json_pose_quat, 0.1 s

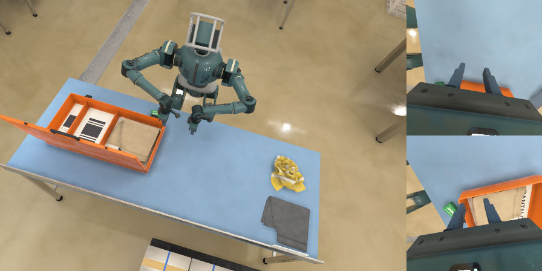R 455 -96 219, 0 0 -100, 100 0 0, 42. L 457 90 219, 0 -1 -100, 100 0 0, 42. Base. Camera 1266 170 1599, -50 -1 -87, -25 96 14
{"right": {"position": [0.455, -0.096, 0.219], "rotation": [0.001, -0.707, -0.707, -0.002], "gripper": 0.042}, "left": {"position": [0.457, 0.090, 0.219], "rotation": [0.004, 0.708, 0.706, -0.001], "gripper": 0.042}, "base": [0.000, 0.000, 0.000]}

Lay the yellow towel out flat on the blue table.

{"right": {"position": [0.454, -0.095, 0.219]}, "left": {"position": [0.456, 0.090, 0.219]}, "base": [-0.001, 0.032, 0.000]}
